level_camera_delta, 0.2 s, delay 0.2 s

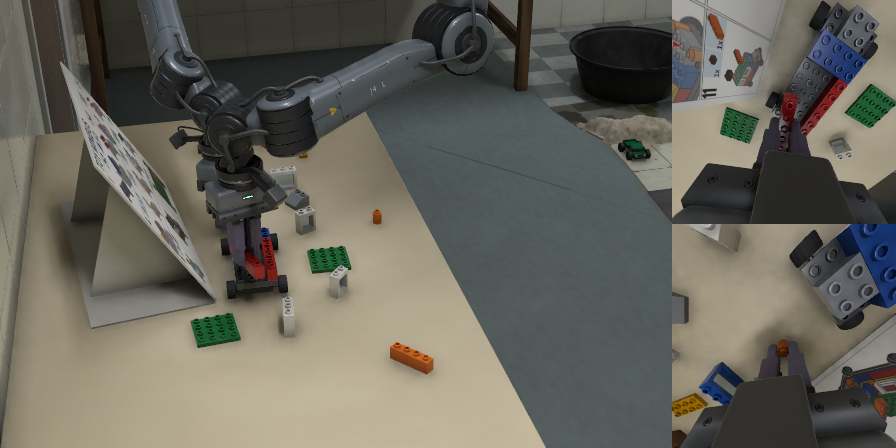R -212 907 1604, 0 100 0, -36 0 -93, 14. L -158 844 1387, 0 100 0, 88 0 48, 14. Base. Camera 925, -1 50 87, 100 3 0

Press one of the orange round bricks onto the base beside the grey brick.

R500500500500500500486 L485500530500532500486 B500500500
